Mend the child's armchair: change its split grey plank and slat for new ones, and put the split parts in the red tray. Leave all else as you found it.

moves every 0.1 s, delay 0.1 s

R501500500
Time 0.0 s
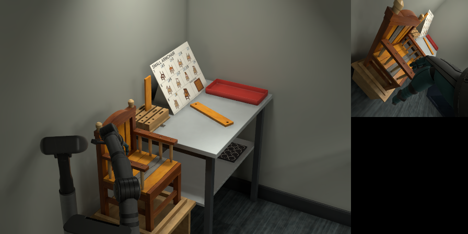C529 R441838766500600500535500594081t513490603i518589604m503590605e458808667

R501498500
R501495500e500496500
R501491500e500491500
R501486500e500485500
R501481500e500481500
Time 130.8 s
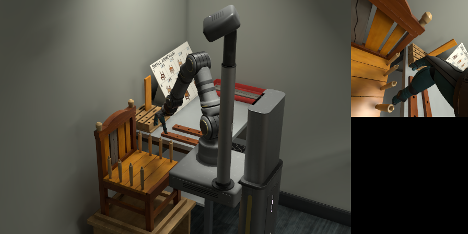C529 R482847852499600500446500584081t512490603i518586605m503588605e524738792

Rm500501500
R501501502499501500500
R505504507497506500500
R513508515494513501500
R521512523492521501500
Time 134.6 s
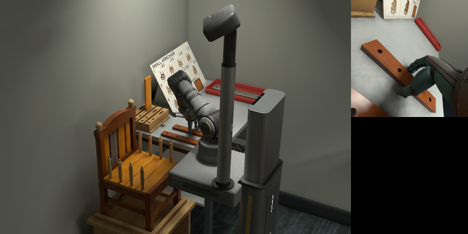C529 R523872887500600500548500588054t513506604i518573606m504573605e505768810

hold
Rt500505500i500496500m500495500
hold
Ri500496500m500495500
Rt500504500i500495500m500495500
Rt500504500m500495500
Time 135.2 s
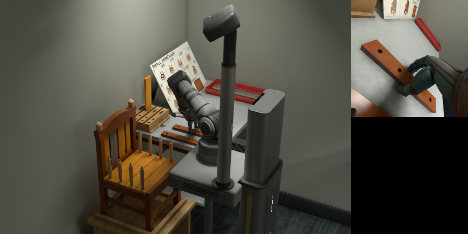C529 R523872887500600500548500588046t513510604i518569606m504568605e505768810

Rt500504500i500495500m500495500
Rt500504500i500495500m500495500
Rt500504500i500494500m500495500
Rt500504500i500494500m500495500
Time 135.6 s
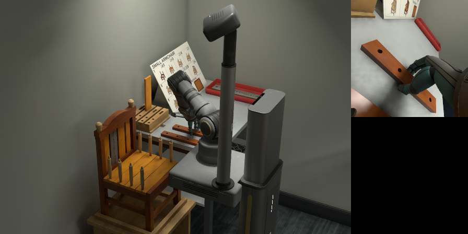C529 R523872887500600500548500588037t513514604i518564606m504563605e505768810

Rt500499500i500494500m500500499
Rt500503499i500498499m500499499
Rt500509499i500496499m500498499
Rt501515497i500494498m500496499
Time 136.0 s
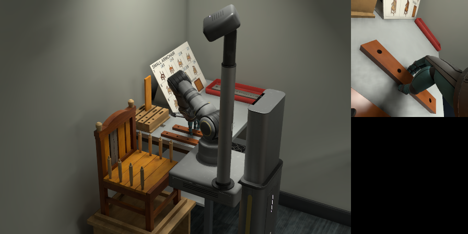C529 R523872887500600500548500588034t513514605i518560606m504561605e505768810

hold
R500500501i500492498m500495499
Rt501512498
R499497501
R499491500
R499485500
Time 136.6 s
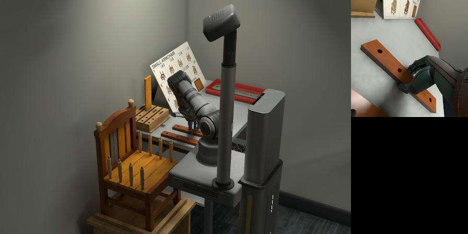C529 R523872887500600500548500588032t513516604i518560605m504561605e505768810

R500482500
R500485500
hold
R500496500500499500500
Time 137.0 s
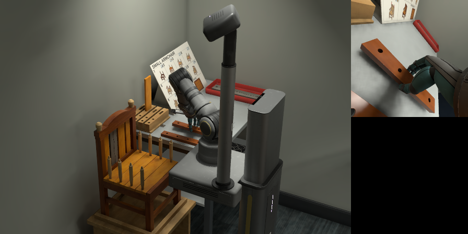C529 R523867887500600500548500588032t513516604i518560605m504561605e506764809

hold
hold
hold
R492495491
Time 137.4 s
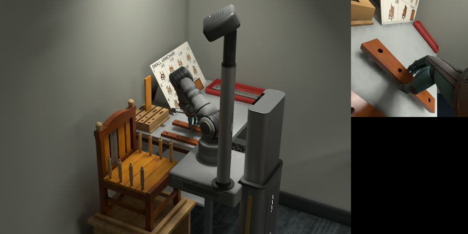C529 R523866887500600500547500588032t513516604i518560605m504561605e507763808

R482489481500501500500
R470482467
R464479459500502500500
R460478454
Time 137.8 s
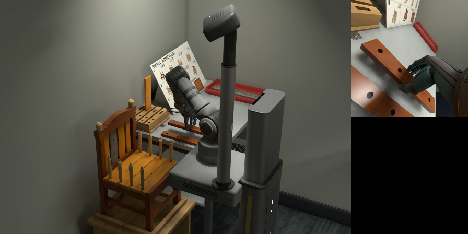C529 R516862880500600500548500588032t513516604i518560605m504561605e503760803

R458479452e487477456
R457481451499501499500e491478456
R457482450
R456483450
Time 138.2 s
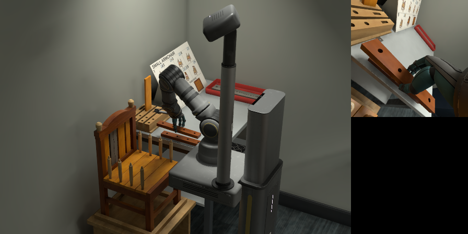C529 R502855863500600500549499587032t513516604i518560605m504560605e497752787

R456484449
R456486449
R456487449499500499500
R455488449
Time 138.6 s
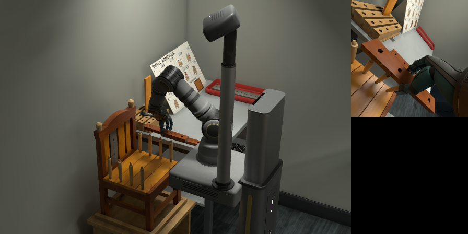C529 R486849845501600500550499587032t513516604i518560605m504560605e496746772

R455489449499499499500
R455491449
R456492449
R455494450499499500500
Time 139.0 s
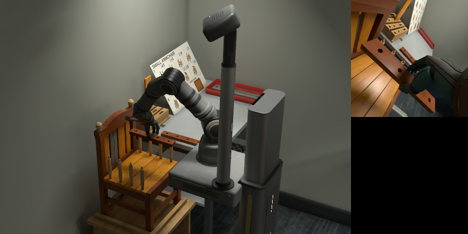C529 R471846826502600500549499587032t513516604i518560605m504560605e497744761

R455497450
R455500450499499499500
R455504452499500499500
R460512459499501499500
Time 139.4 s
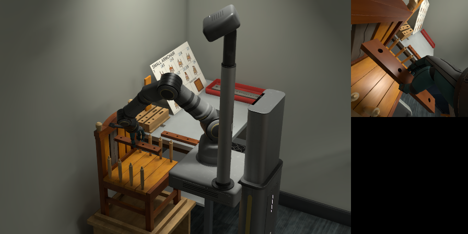C529 R455845808502600499548500588032t513516604i518560605m504560605e495746754

R467519469
R479524483499501500500
R489523494
R497516501
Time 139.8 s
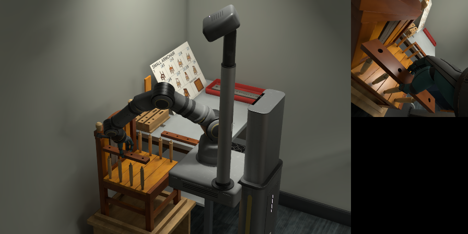C529 R444852797503600499549500587032t513516604i518560605m504560605e489754750

R500508502
hold
hold
R500499501
hold
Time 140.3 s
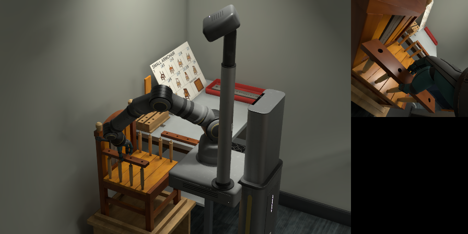C529 R443855797503600498549500587032t513516604i518560605m504560605e487757750

R499503502499500500500i499492499m500494499
R499506503
R499509503499499499500
R500508502
R500507501
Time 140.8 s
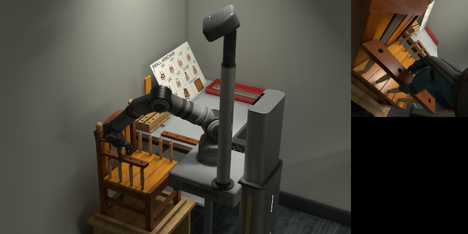C529 R443857798503600497549501587032t513516604i518560606m503560605e486759751

R500506501
R500505501
R500503501e499501504
hold
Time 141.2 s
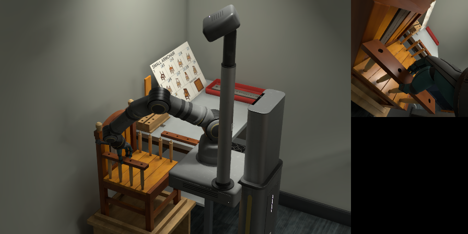C529 R443859798504600497548500587032t513516604i517560606m503560605e485761751

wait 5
R501499501
hold
hold
hold
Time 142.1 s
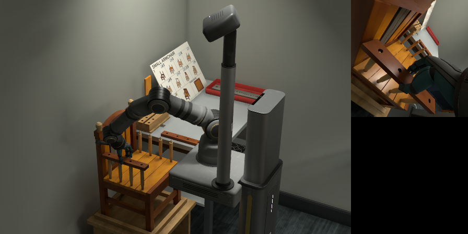C529 R443860798504600497548501587032t513516604i517560606m503560605e485760752

R500503501
R500505501501499501500
hold
R501502500501499500500
R501500500
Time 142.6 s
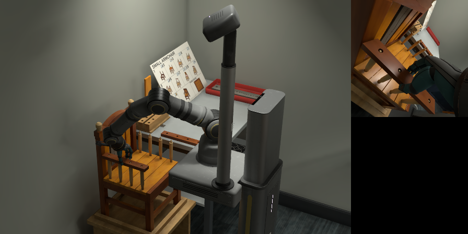C529 R443861798503600498548500588032t513516604i517560606m503560605e485761752

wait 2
Rt500507499i500496499m500497499
R500499501t499500500i500499500m500499500
Rt500499500i500501500m500501500
R500496501t500499500i500502500m500502500
R500487501t500499500i500503500m500503500
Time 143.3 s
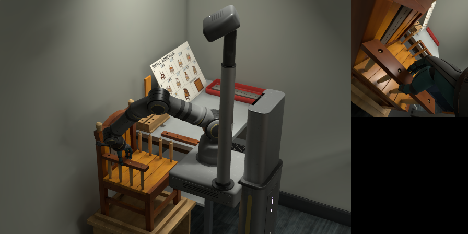C529 R443861798504600498548500588034t513514605i518560606m503560606e484761752

R502476502t500498500i500503500m500503500
R509468512500502501500t500492500i500509500m500509500
R520468524501504501500t500489500i500512500m500512500
R531474539501506501500t500492500
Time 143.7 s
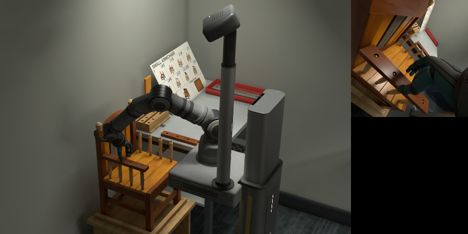C529 R444854799503600498548500588041t513512605i518565606m503565606e487757752

R540483548500507501500
R545491553500508501500
R547496555500508500500
R548500554501507500500
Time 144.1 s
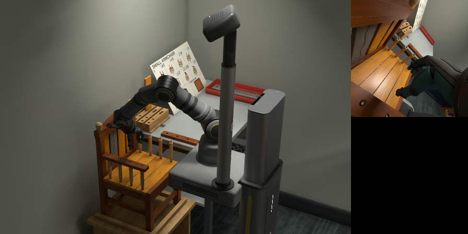C529 R456847814501600499555500584058t513504605i518574606m503575606e492749757

R548503553501506500500
R548506552
R549509552
R549512551500498500500
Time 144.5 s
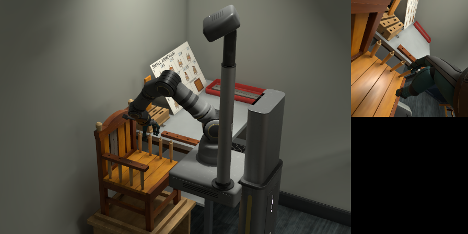C529 R473848833501600499561500579059t513503605i518575606m503575606e494748765

R549515550500497501500
R549517549500495501500
R548520548501494501500
R546521544501492500500
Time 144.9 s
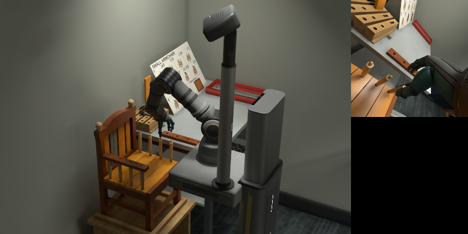C529 R490853851501600499559501581059t513503605i518575606m503575606e494750776

R541521539501492500500
R533519531501493501500
R525515523501495501500
R514509514
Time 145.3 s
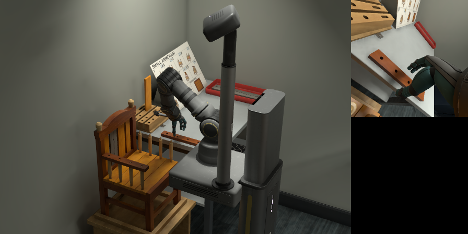C529 R505860866501600499551500586059t513503605i518575606m503575606e495756789

hold
hold
R500500500500500500500
hold
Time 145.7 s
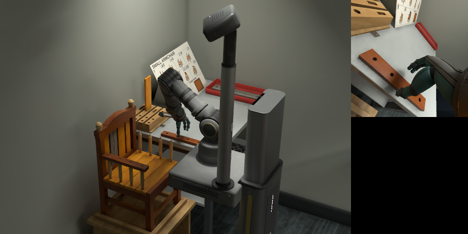C529 R509863869500600500549500587059t513503605i518575606m503575606e495758792

hold
R500507501t500502500i500499500m500498500
R500514501t500503500i500500499m500499500
R500519501t500507500i500497500m500498499
R500518501t500501500i500501500
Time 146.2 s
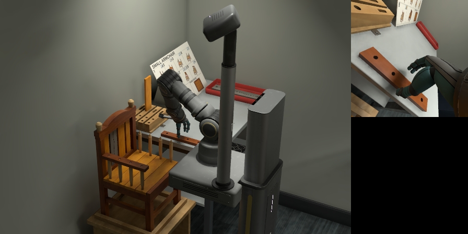C529 R509866869500600500549500587056t513505605i518574605m503574606e494759793

R500516500i500499500
R500515500
R499510500
hold
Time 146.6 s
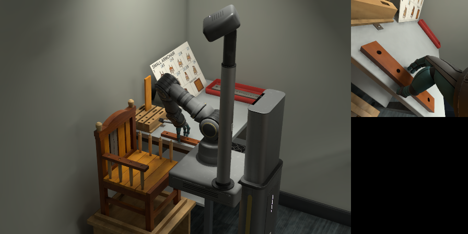C529 R509872869500600500549500587054t513506605i518573605m503572605e492765794

hold
R500500500
hold
Rt500502500i500497500m500497501
Rt500504500i500495500m500495501
Ri500495500
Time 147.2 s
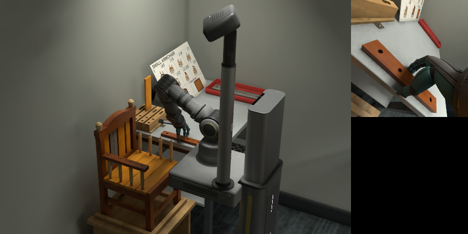C529 R508872869500600500549500587052t513507605i518571605m503571605e492766795

Rt500504500i500495500m500495500
Rt500504500i500495500m500495500
Rt500504500i500495500m500494500
Rt500504500i500495500m500494500
